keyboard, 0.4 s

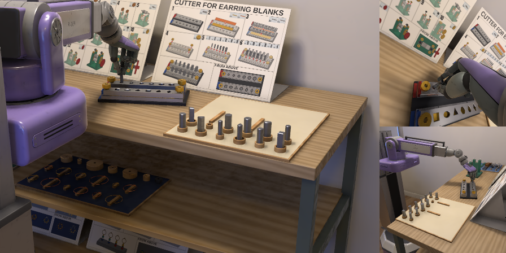R -208 547 1856, -5 100 7, 58 -3 81, 0, tips 16 42 122, 23 63 123, 6 51 123, -8 30 70, -18 31 62. Base. Camera 626, 0 37 93, 100 -1 0

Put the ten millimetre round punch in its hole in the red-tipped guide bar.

> a1 f5 s1
